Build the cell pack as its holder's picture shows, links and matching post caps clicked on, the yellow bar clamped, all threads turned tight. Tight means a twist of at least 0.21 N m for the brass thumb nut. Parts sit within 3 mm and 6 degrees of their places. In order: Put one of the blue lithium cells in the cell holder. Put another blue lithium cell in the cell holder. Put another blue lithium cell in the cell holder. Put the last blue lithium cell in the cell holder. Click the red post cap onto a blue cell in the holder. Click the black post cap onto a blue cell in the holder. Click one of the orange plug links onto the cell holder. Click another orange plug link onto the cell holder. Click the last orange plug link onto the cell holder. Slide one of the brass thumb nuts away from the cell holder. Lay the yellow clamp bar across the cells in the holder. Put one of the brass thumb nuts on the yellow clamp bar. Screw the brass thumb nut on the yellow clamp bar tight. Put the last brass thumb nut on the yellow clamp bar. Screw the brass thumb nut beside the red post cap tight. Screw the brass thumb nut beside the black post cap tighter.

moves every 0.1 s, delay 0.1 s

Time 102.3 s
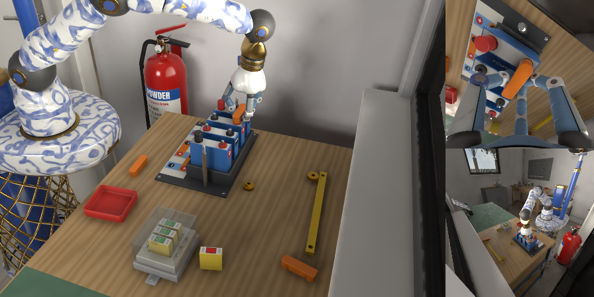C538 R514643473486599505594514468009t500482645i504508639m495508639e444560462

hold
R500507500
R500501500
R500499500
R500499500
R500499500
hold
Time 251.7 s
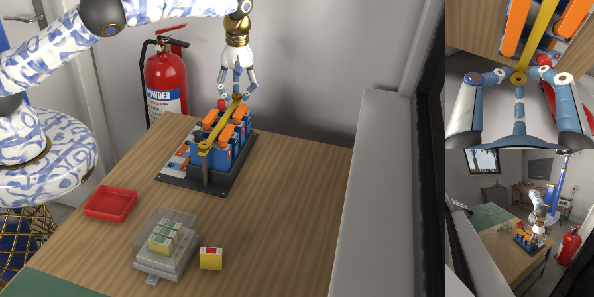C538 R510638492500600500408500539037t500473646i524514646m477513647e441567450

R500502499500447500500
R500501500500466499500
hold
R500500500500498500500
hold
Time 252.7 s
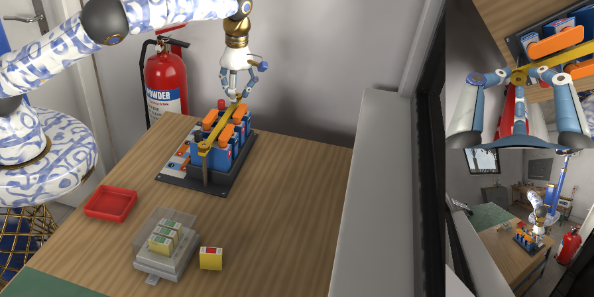C538 R510638492500600500404500472030t500477647i520512646m480512647e443569447

R500500500500514500500t500498500i496498500m505497500
R499500500500523500500t500507497i494496496m507496496
R500500500500538500500t500515494i486492492m513492492
R500500500500552501500t500520491i481490488m518488488
R500499500500559501500t500516493i484492491m516489491
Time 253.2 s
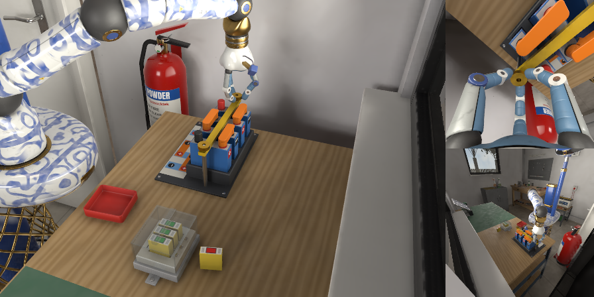C538 R510639492500600500402501517023t500479646i516508646m484511646e442568448

R500499500500560500500t500517492i482491490m517487489
R499499499500560500500t500516493
R500499499501560500500m517486489
R500499499501560500500e498497506
R500499499500560501500
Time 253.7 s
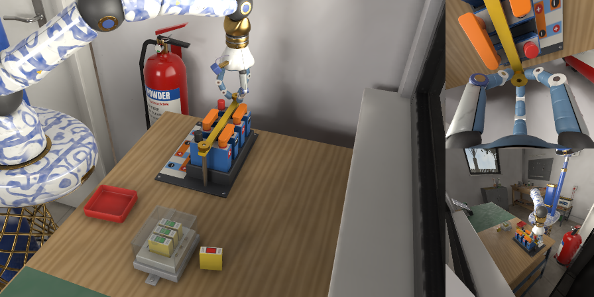C538 R511639492500600500471500596022t500480646i516508645m484511646e440565453

R500499499500561501500
R500499499500560500500
R499499499501560500500i481491490m516484489
R499499499501560500500
R500499499500561501500
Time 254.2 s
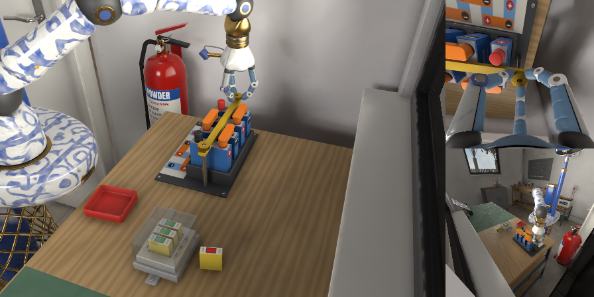C538 R511639492500600500573500568023t500481646i516509646m484512646e438563458

R500499499500560501500
R499500498500560500500
R499500498500560500500
R499499499501560500500
R499499499501561500500
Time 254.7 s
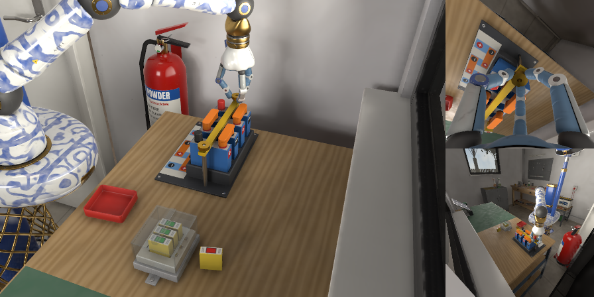C538 R511639492500600500593500464023t500480646i516509646m484511646e436562463

R499500498500561501500
R499500499500560501500
R499500499500560500500
R498500499500560500500e497498507
R499500499500561501500i481492489m515483489
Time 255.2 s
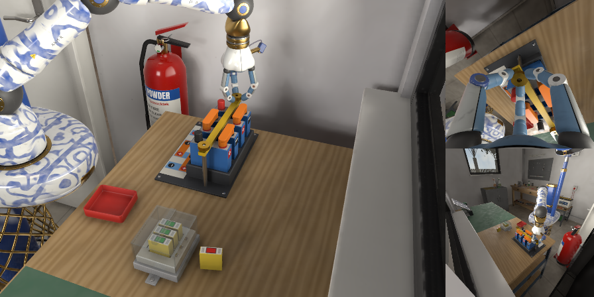C538 R511639492500600500509500400023t500480646i516509646m484511646e434561468

R499500499500560501500
R499500500500561500500
R499500500500556500500
R499500501500535500500
Ri483492491m517485489
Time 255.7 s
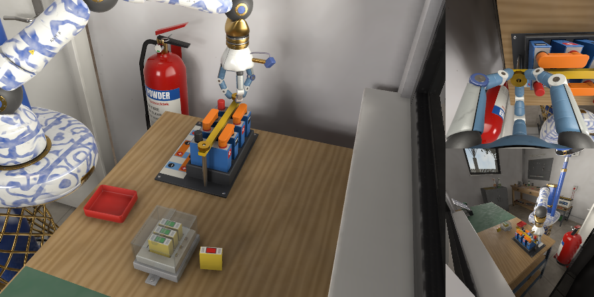C538 R511639492501600500418501442022t500480646i515509645m482510646e432561473

R500499501500502500500
hold
Rt500512494i487494493m513489492
R499500500500497500500t500504498i495498498m504496498
R499500500500493500500t500499500i501500500m499500500
R500500500500487500500t500499500i501500500m499500500
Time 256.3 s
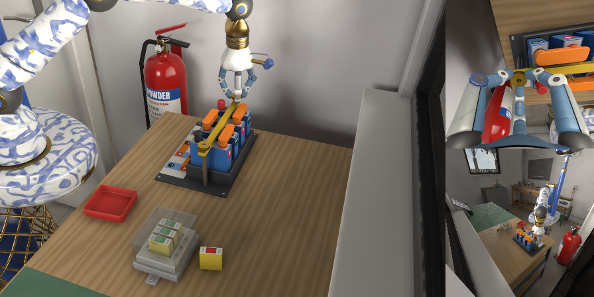C538 R511639492501600500416501445024t500479646i516509646m482510646e432561474

R500500501500479500500t500499500i501501500m498501500
R500499500500463500500t500498500i502501500m498501500
R500497499499448500500t500496500i504502500m496502500
R500497500499441499500i506502500m497502500
R500498500500440499500i504502500
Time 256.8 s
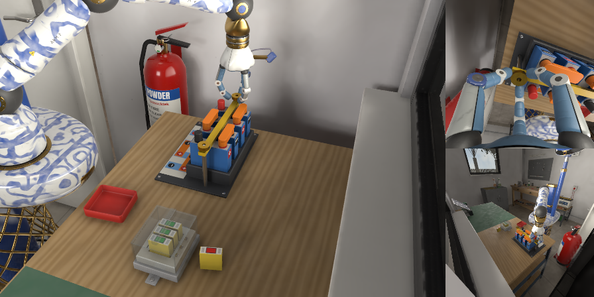C538 R511638492500600500457500410031t500475647i519511646m479511646e433561471

R499498500500439500500m499501500
R500499499499439500500
R500500499499439500500
R500500500500440500500
R500500500500440500500
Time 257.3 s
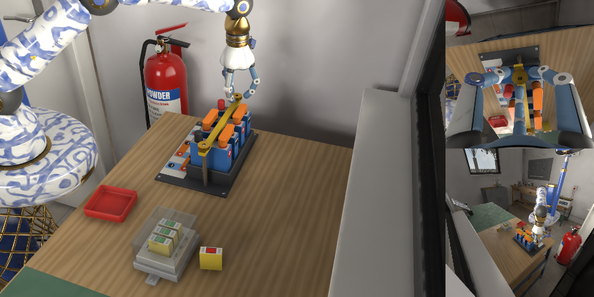C538 R511638492500600500563500422037t500473647i523513646m477513646e435561466

R500500500500440500500
R499499500500439500500
R499499500500439500500
R500500499499439499500
R500500500499440499500e505503488
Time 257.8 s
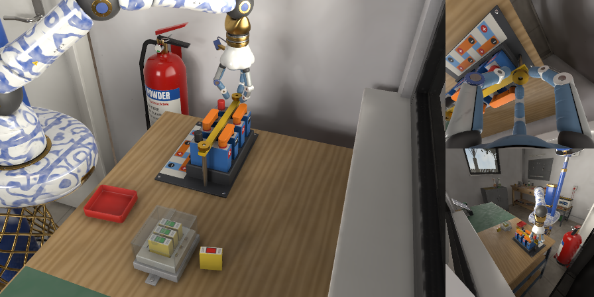C538 R510638492499600500597501523037t500473647i523513646m477513646e436562461

R500500500500439500500
R500500499500440500500
R500500500500440500500
R499500500499440500500
R500500500499440499500
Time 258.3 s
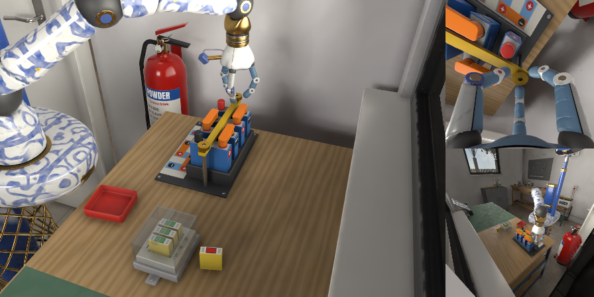C538 R511638492500600500522500598037t500473647i523513646m477513646e439564455

R499499500500439499500
R499499500500439500500
R500500500499440500500
R500501501500440500500
R500501500500439500500
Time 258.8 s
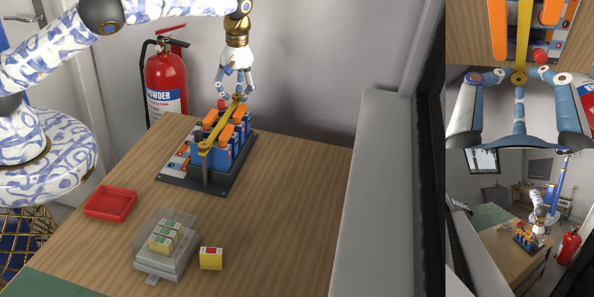C538 R510638492500600499422500563037t500473647i523513646m477513646e441566451

R500502499500439499500
R500502500500444499500
R499501500500464500500
R500501500500486500500
R500500500
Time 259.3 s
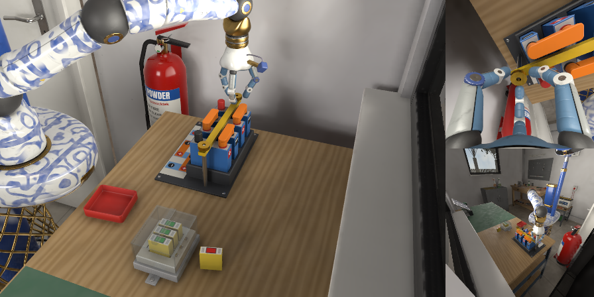C538 R510639492500600500404500471037t500473647i523513646m477513646e442569448

hold
Rt500503500i499499500m502499500
R500500500500502500500t500505500i494496500m504498500
R500500500500504500500t500505500i492495500
R500500500500505500500t500505500i496498500m504498500e501502498
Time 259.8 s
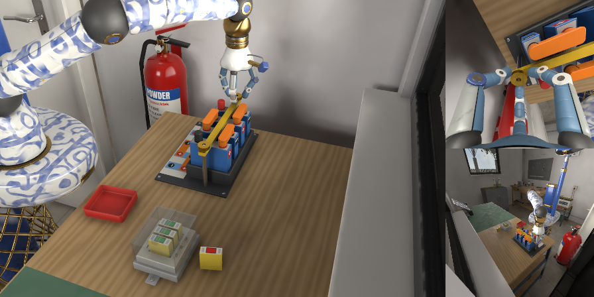C538 R510639492500600500405500470031t500477647i520511646m479512646e442569447

R499499500500507500500t500500499i496498500m504498500
R499500500500514500500i500501500m504498500
R500500500500523500500t500504499i497498499m503499499
R500500500500538500500t500511496i490494495m509495495
R500500499500552500500t500515495i485491492m512491493
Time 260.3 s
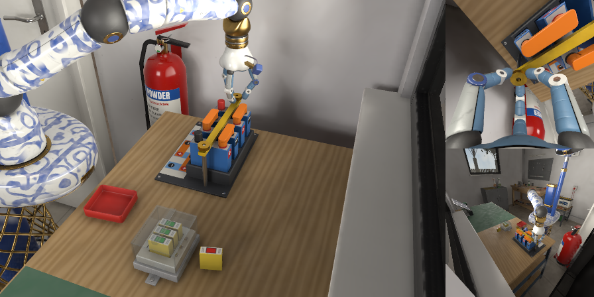C538 R510639492500600500400500499025t500478647i517510647m483511647e442569448

R500499499500558501500m512489492
R500499499500560501500t500515493i485490491m514488491
R500499499500561500500t500516493i484489490m516487490
R500499499501560500500t500516492i483488489m517487489
R500499499501560500500t500516493m517486489
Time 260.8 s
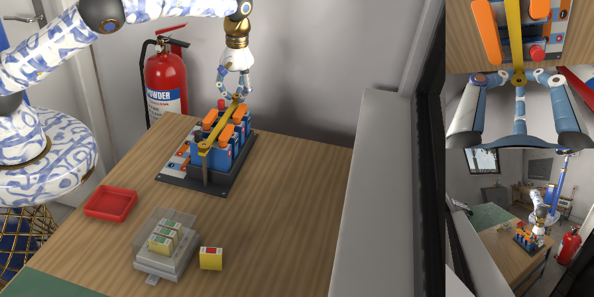C538 R510639492500600499451501587022t500480646i514510646m484511646e440566453

R500499498500561501500
R500499498500561501500
R500499498500560500500i484486489e498497506
R500499498500560500500
R500499498501560501500
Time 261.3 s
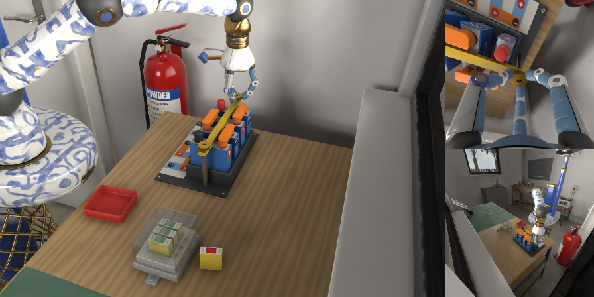C538 R511639492500600500557500582022t500481646i515511646m484511646e438563457

R499499498501560500500
R499499498500560500500
R499499498500561501500m516484489
R499499498501560501500
R499499498500560500500
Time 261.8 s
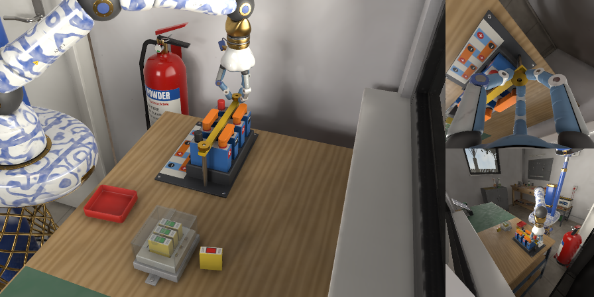C538 R511639492499600500599501485022t500480646i516510646m485511646e437562462

R499499498500561500500
R499499498500560500500
R499499499500561500500m514484490
R499500499500560500500
R499500499500560500500
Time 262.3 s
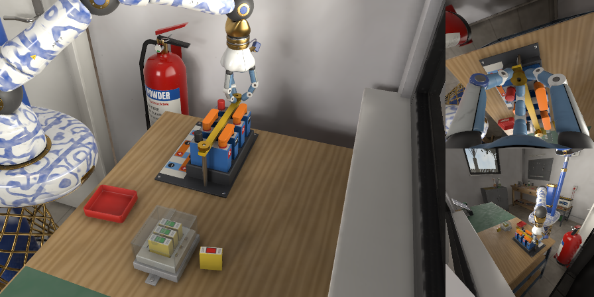C538 R511639492500600500530500405022t500479647i516509646m485510646e435561467

R500500499500560500500
R500500500500560501500
R500500500500560500500
R500500500500556500500i485488490
R501499500500535500500
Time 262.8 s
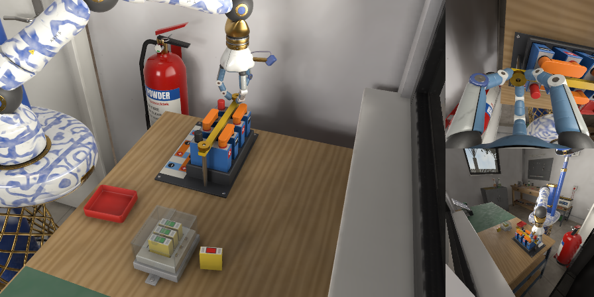C538 R511639492500600500429500430022t500479647i514509645m483509646e433561473

R501500499500514500500
hold
hold
R501500500500496500500t500513494i489490493m513489492
R501499500500492500500t500504498i496497498m504496498
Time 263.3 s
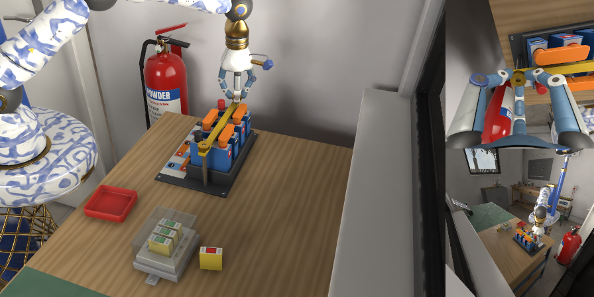C538 R511639492500600500415500447022t500479647i514509645m483509646e432561474

R501499499500486500500t500499500i501500500m499500500
R501500500499478500500t500499500m499501500
R501499500499463499500t500498500i502500500
R500498500500448499500t500498500i503500500m500501500
R499497500500440500500t500495500i506502500m497503500
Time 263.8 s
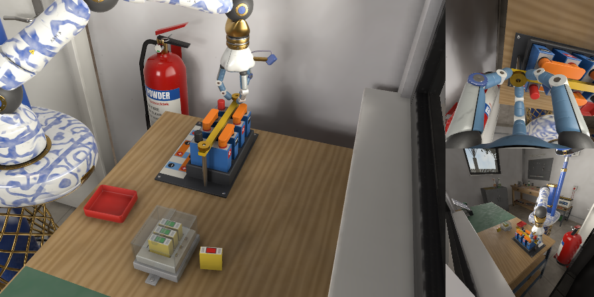C538 R511639492501600500447500415027t500476647i516511646m480510647e433561473

R499498500499439500500i506503500m496504499e504500486
R500499500500439500500m497503500
R500499500500440500500t500500499i503501501m498501500
R500499500500440500500t500501500
R500499500500439500500
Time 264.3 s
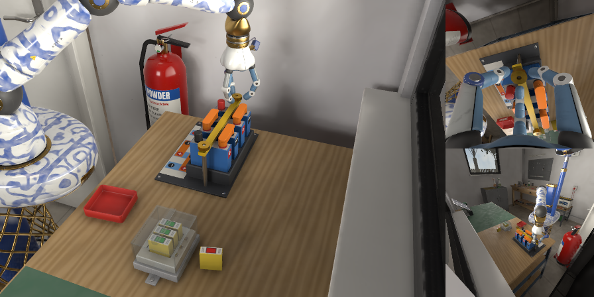C538 R511638492500600500552500415037t500473646i522514646m477513646e435561466

R500500500500439500500
R499500500500440499500
R499500500500440499500
R499499500500440500500
R500500501499439500500
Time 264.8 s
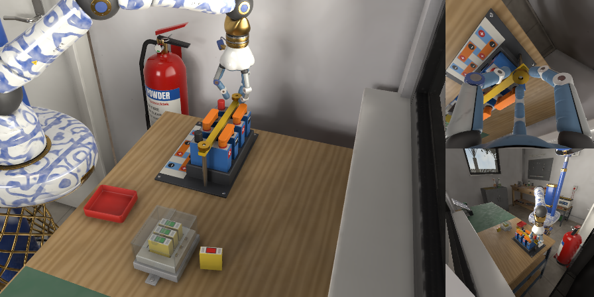C538 R510638492500600500599500511037t500473647i523514647m477513646e436561461

R500500500499440500500
R500500500500440500500
R500500500500439500500
R499500500500439499500
R499500501500439499500
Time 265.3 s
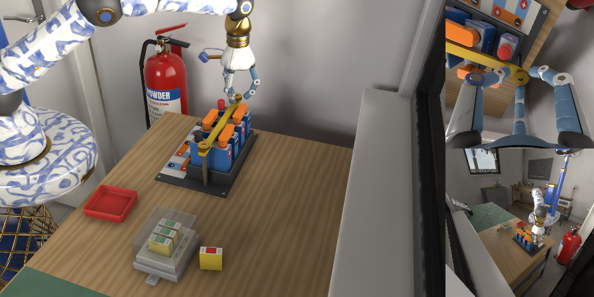C538 R511638492500600500534500594037t500473647i523514647m477513646e438563457

R500499500499440500500
R500500500499440500500
R500500500500440500500e505507489
R499500500500440499500
R500501500500439499500
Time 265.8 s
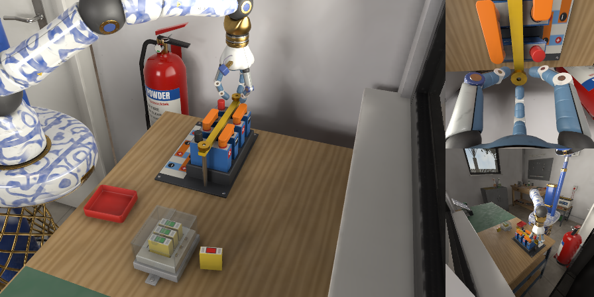C538 R510638492500600500430500572037t500473647i523513647m477513646e440566452

R499501500499440500500
R500502500499439500500
R500502500500443499500
R500501500500465500500
R499500500500487500500
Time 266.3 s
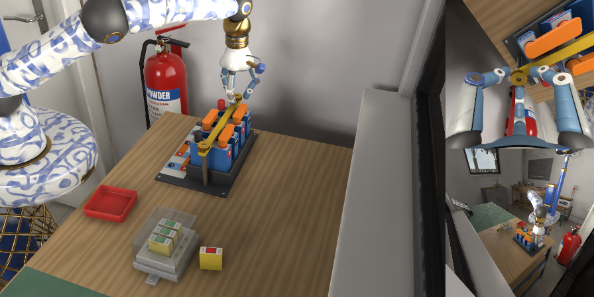C538 R510639492501600500403500475037t500473647i523513647m477513646e442569448

hold
hold
R500500500500502500500t500504500i497498500m502499500
R500500500500503500500t500506500i495497500m507496500
R500500500500505500500t500506500m508495501
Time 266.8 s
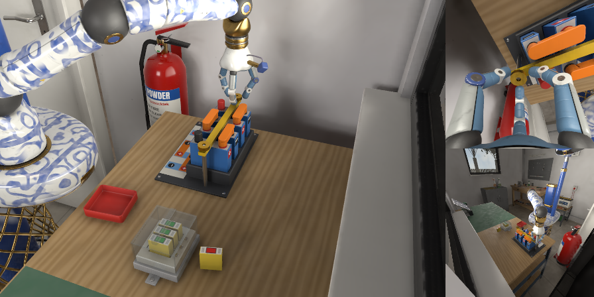C538 R510639492500600500404500472035t500475647i522513647m477513646e442569447

R500500500500508500500t500501499i495497499m504498500
R500500500500514500500t500503499i499499499
R500500499500522500500t500509496i492495496m507496495
R500500499500538500500t500515495i486492493m514491492
R499499500501552500500t500512495e498496504
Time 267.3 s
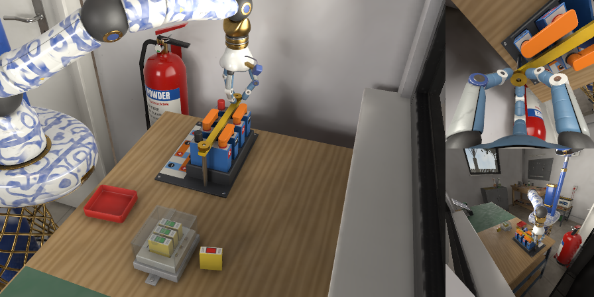C538 R511639492501600500400501500024t500479646i517509646m483511646e442568448

R499499500501558500500t500512495i486494493m514490492
R500499500501560501500t500513494i484493492m516488491
R500499500500560501500t500515493i483493491m518487489
R500499499500561501500i482492490m519486488
R500499499500561500500
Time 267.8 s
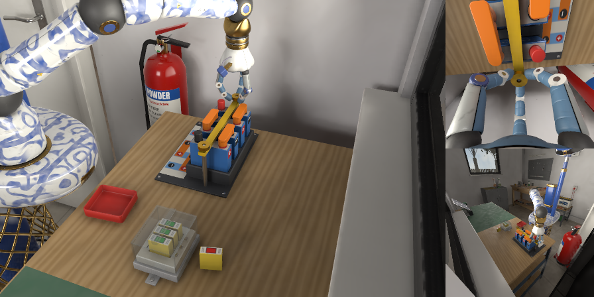C538 R510639492500600500453500588022t500480646i516509645m483511646e440566452

R500499499500560500500i482492490
R500499499501560500500m518486489
R500499499501560500500
R499499499500560501500
R499499499500560501500
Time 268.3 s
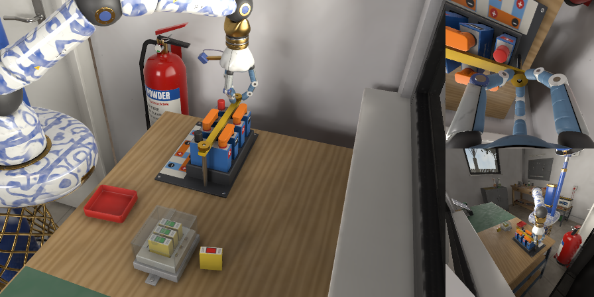C538 R510639492500600500558500582022t500481646i516510645m483511646e438563457

R499499498500561500500
R499499498501561500500
R499499498501561500500i481492490m518484488
R499499498500560501500e498498506
R499499498500560501500
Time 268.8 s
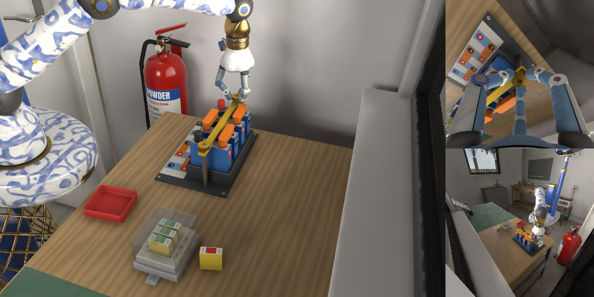C538 R511639492500600500599500483023t500481646i516510646m483511646e436561463

R498499498500560501500
R498499498500560500500i480492489
R498499498500560500500
R498499498500560500500
R498499498501561501500i479493489
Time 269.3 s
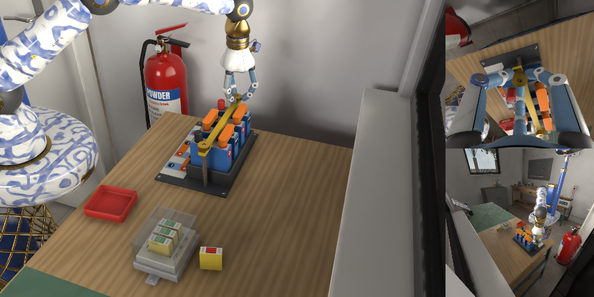C538 R511639492500600500529500404023t500480646i517509646m484510646e434561467

R497499499501561501500
R497500499500560501500
R498500500500560501500
R498499500500557501500i480495490
R498499500500536500500
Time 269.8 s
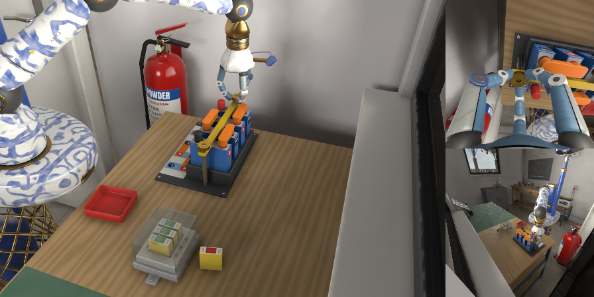C538 R511639492500600501427501431022t500480646i515509645m483509646e433561473

R498500500500513500500
hold
hold
R499499500499496500500t500512495i486495493m514490492
R499499500499492500500t500504499i495498498m505497498
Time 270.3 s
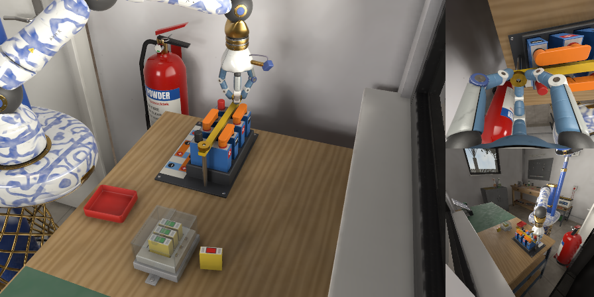C538 R511639492501600500414501449023t500480646i515510645m482509646e432561474

R498499500500486500500t500499500i501500500m500501500
R498499501500479501500t500499500i501500500m500501500
R498499501500463501500t500499500i502501500m499501500
R499499500500448500500t500499499m498501499
R500498500500442499500t500496499i504502500m496502500
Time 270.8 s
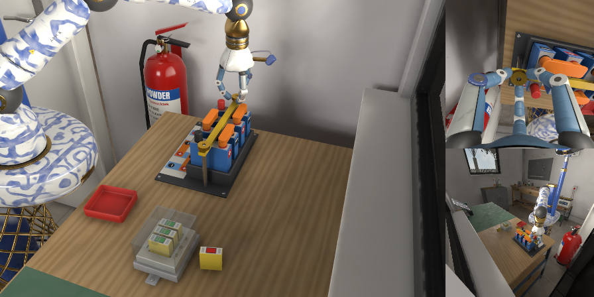C538 R510639492500600500445500416028t500477647i517511646m481510646e433561473

R500498500499441499500i506502500m496503500
R500498500499441500500i506502500
R500499500500442500500i503501500
R500500500500441500500
R500500500500441500500
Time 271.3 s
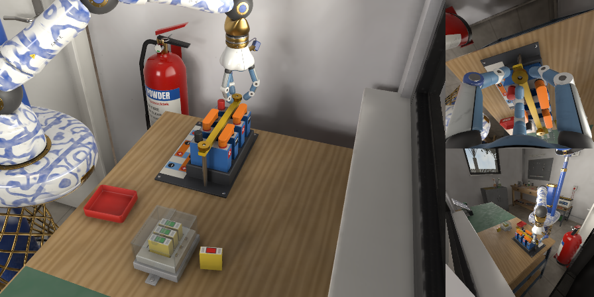C538 R510638492500600500548500413038t500473646i523513646m477513646e434560468

R500500500500441500500
R500500500500441500500e504503487
R499499500500442500500
R500499500500442499500
R500499500500441499500
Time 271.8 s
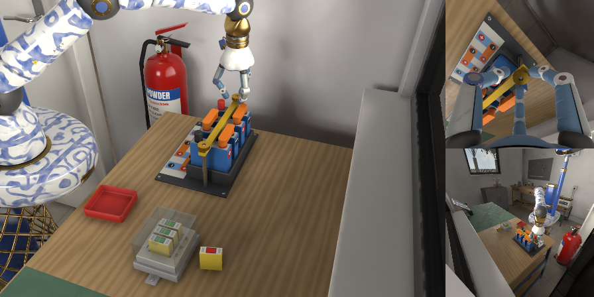C538 R510638492499600500600501502038t500473646i523513646m477513646e436561462

R500500500499440500500
R500500500499441500500
R500500500500441500500
R499499500500441500500
R500500500500441499500
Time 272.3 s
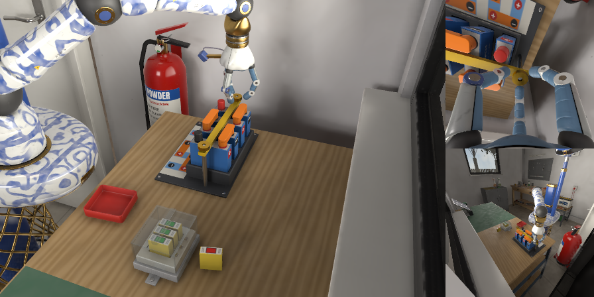C538 R510638492500600500543500590038t500473646i523513646m477513646e438563457

R500500500499441499500
R500500500499441500500
R500501500500442500500
R500502500500441500500
R499502500499441499500e505507489
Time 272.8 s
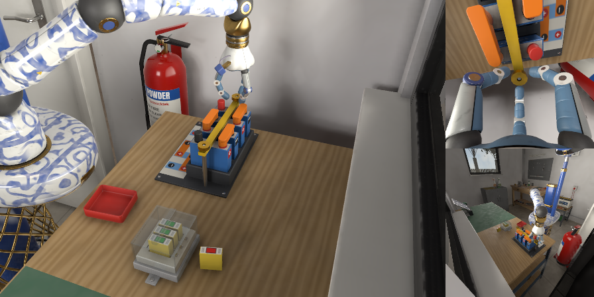C538 R511639492500600500440500580038t500473646i523513646m477513646e440565453

R499502500500445499500
R500501499500465500500
Ri503500501
hold
Ri502500501
